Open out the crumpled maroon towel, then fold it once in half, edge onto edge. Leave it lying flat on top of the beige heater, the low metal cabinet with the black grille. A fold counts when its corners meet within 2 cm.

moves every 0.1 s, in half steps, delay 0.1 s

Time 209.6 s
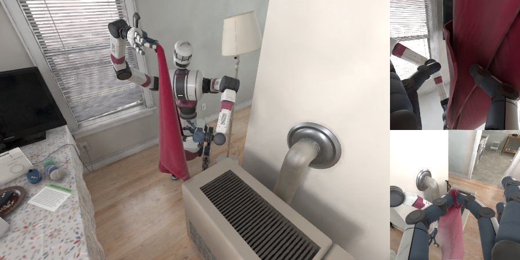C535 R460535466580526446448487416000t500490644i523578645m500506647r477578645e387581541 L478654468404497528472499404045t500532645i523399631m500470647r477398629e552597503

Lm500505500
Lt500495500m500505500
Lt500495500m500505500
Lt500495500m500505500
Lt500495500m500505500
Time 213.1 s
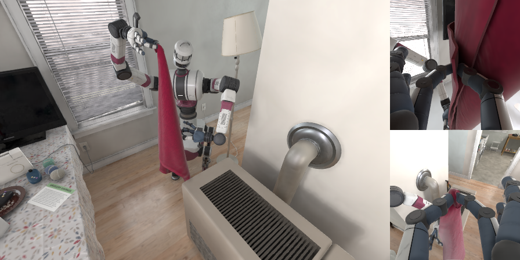C535 R460535466580526446448487416000t500490644i523578645m500506647r477578645e387581541 L478654468404497528472499404000t500510645i523422645m500496647r477419643e552597503

hold
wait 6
R502500501 L502500497498498499500
R505500503500498500500 L503500492496496499500
R508500503 L506498487491496499500
R509500504 L507498483490496498500
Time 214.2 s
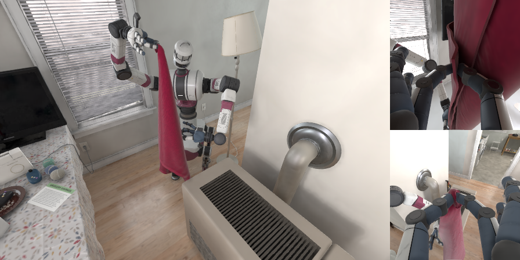C535 R460535466580526447448487415000t500490644i523578645m500506647r477578645e387581541 L479654468404497527473498404000t500510645i523423645m500496647r477422645e552597503

R511500505 L508498479485494497500
R513498506 L508496474483492496500
R517498507501498498500 L512494469481490496500
R520500507 L514496466479490495500
R521502508500498497500 L517496461475488494500
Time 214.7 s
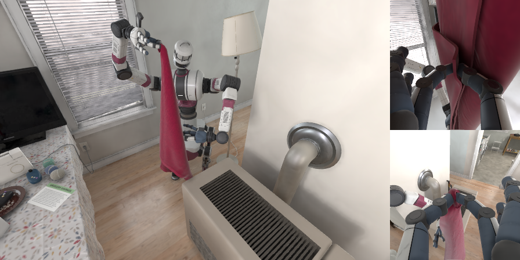C535 R464535467581526447449487415000t500490644i523578645m500506647r477578645e388581541 L481653461402503521479486403000t500510645i523423645m500496647r477422645e553596504

R523502509500498497500 L518492457470488494500
R524500512501496498500 L520490453469486493500
R528500512 L524490448467486492500
R529500511501496498500 L527488448465484490500
R529502511 L527486448464484489500
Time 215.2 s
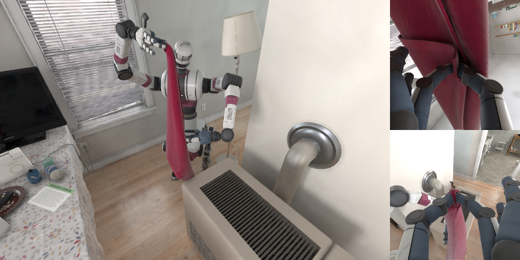C535 R471536470583525450451489414000t500490644i523578645m500506647r477578645e390581540 L487652448401514506488459410000t500510645i523423645m500496647r477422645e556593506

R531502512500498497500 L529484447464486489500e506486509
R530502513500498497500 L531484448465486490500e504488508
R529502511501496498500 L531482448466486489500
R529502511501496498500 L534480448465486488500
R531500512501496498500 L537476447465486488500
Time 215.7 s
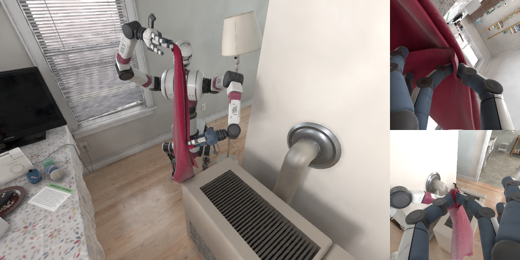C535 R478537472584524452453490412000t500490644i523578645m500505647r477578645e392581539 L494648435403522489493435424000t500510645i523423645m500496647r477422645e557591507

R531502512 L537474450466486486500
R529504508501498498500 L537474450467486484500
R529504508500496497500 L540472450467486484500
R531502512500496497500 L543470452467486484500t500471482
R532502513 L545468453467486484500
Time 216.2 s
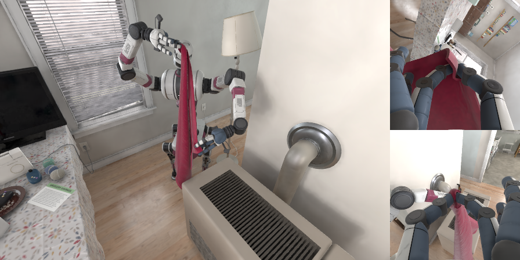C535 R486537475586524455456491411000t500490644i523578645m500505647r477578645e395581538 L505641420410529468491414449000t500509644i523423645m500496647r477422645e560588510

R531502512501498498500 L546466454467486484500
R530504509501496498500 L545464456468486483500
R531504507501496498500 L547462457467486482500
R532502510501496498500 L549460458468486480500
R531502512 L552456461469486481500
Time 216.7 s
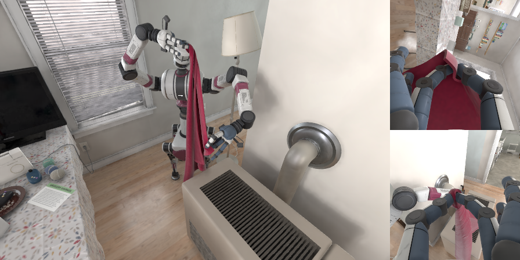C535 R494538478587523457458493410000t500490644i523578645m500505647r477578645e398581537 L516632409418530451482406472000t500509644i523423645m500496647r477422645e563586511

R531502512500498497500 L552456463470486479500e503486509
R532502510500496497500 L552456463470486479500e504490508
R532502510501496498500 L554452464469486478500e504490508
R530502509501496498500 L557452467470484477500e512490511
R532502510501496498500 L557448471472484478500e509488509
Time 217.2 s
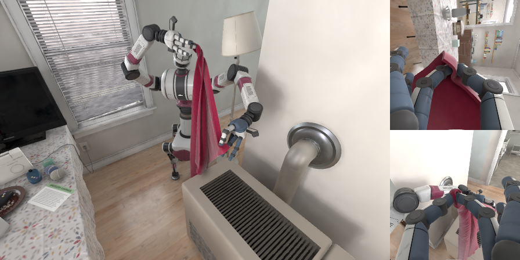C535 R503539480589522460460494409000t500490644i523578645m500505647r477578645e402580536 L531621398430528434466406496000t500509644i523423645m500496647r477422645e564584513

R534500511 L557448474472484478500
R534500511500498497500 L559444475473484476500
R532502513501496496500 L559444478474484474500
R530502509502496497500 L559444478474484474500
R532500510501496498500 L561442482476482476500
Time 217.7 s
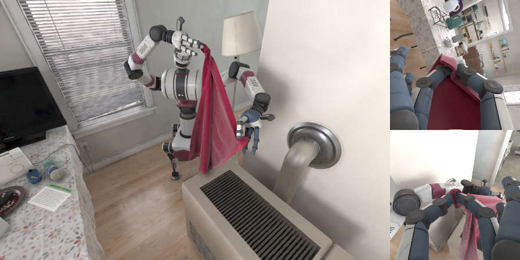C535 R511540483590521462462495407000t500490644i523578645m500505647r477578645e407580535 L546606391446523419446417512000t500509644i523423645m500496647r477422645e567581516

R534498514501496498500 L564438486476482476500
R532498513 L564436489477482474500
R531500512501496498500 L563438490477482474500
R534502511 L563436493477480474500
R534500514500496497500 L566436497478480472500
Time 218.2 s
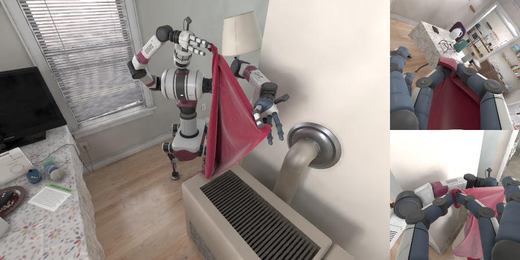C535 R520540486592520465465497406000t500490644i523578645m500505647r477578645e413579535 L563590387464515408426435519000t500509644i523423645m500496647r477422645e569579519

R533498516500496497500 L567432502479480473500
R531498515501496498500 L565432504479480473500
R533500516501496498500 L566432507481478472500
R535500517 L566432510482476473500
R533500518501496498500 L566430514482476473500
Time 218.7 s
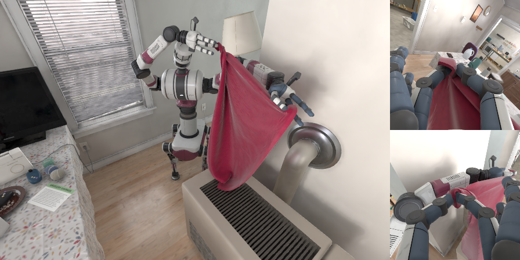C535 R529540489593519468468498405000t500490644i523578645m500505647r477578645e419578535 L581572388483503401410459514000t500509644i523423645m500496647r477422645e572577523

R531498519501496498500 L565430516485478473500
R529500518500496497500 L562434516487478474500
R526500516500498497500 L555440516487478476500
R522500513501498498500 L550446515488480479500
R521500515501498498500 L547450516489482480500
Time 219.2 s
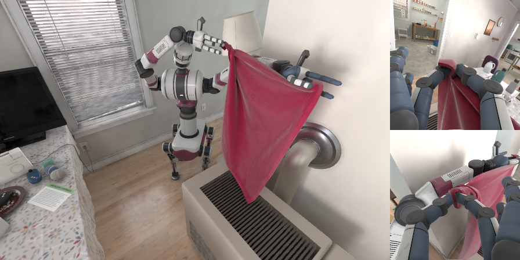C535 R537540494594518471471499404000t500490644i523578645m500505647r477578645e424578536 L598555392503492400402483499000t500509644i523423645m500496647r477422645e574575525

R518500513501496498500 L541456514490484483500
R514500512 L532460513492486487500
R512500511 L528468509494488488500
R510500510 L523474509495490489500
R507500507 L517482507496492492500
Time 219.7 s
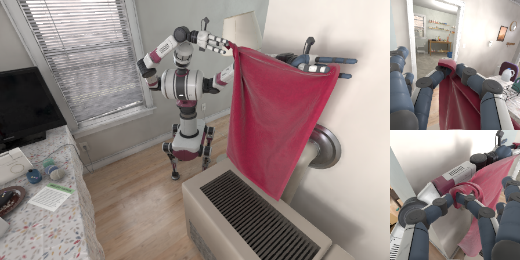C535 R542540496595517473472500404000t500490644i523578645m500505647r477578645e428577536 L608544396514483402401496487000t500509644i523423645m500496647r477422645e575575526

R504500505501498498500 L512486504
R499498504 L504492501497498498500
hold
R499498502
L500500497
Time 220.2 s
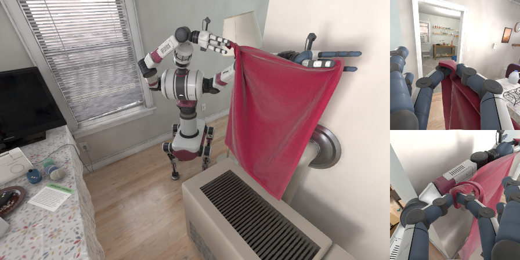C535 R544540497595517474473501404000t500490644i523578645m500506647r477578645e429577536 L611540398517480403401500483000t500509644i523423645m500496647r477422645e576575526

hold
hold
hold
hold
hold
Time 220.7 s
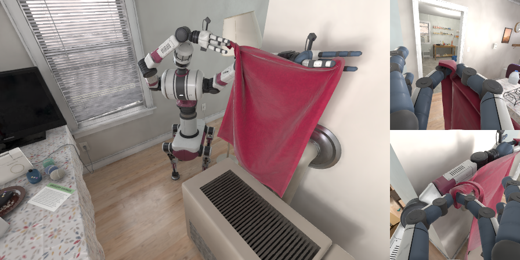C535 R544540497595517474473501404000t500490644i523578645m500505647r477578645e429577536 L612540398517480403401500483000t500509644i523423645m500496647r477422645e576575526

hold
hold
hold
hold
hold
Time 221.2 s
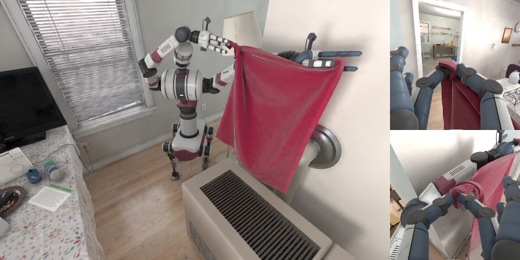C535 R544540497595517474473501404000t500490644i523578645m500505647r477578645e429577536 L612540398517480403401500483000t500509644i523423645m500496647r477422645e576575526

hold
hold
hold
hold
hold
